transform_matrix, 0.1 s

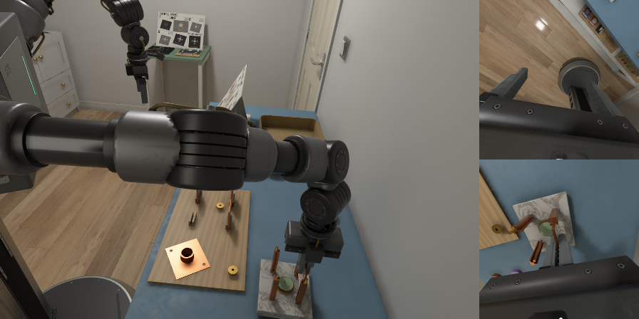R 638 -436 106, 0 0 -100, 86 -51 0, 3. L 413 364 232, 0 0 -100, 0 -100 0, 110. Base. Camera 307 -737 667, 36 74 -56, 92 -40 7
right matrix: 0.507 0.862 -0.002 0.638 0.862 -0.507 0.003 -0.436 0.002 -0.003 -1.000 0.106; gripper: 0.003
left matrix: 1.000 0.000 0.000 0.413 0.000 -1.000 0.000 0.364 0.000 0.000 -1.000 0.232; gripper: 0.110
base: 0.000 0.000 0.000

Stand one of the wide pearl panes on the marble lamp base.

right matrix: 0.507 0.862 0.001 0.638 0.862 -0.507 0.003 -0.437 0.003 -0.001 -1.000 0.086; gripper: 0.000
left matrix: 1.000 0.000 0.000 0.413 0.000 -1.000 -0.001 0.365 0.000 0.001 -1.000 0.232
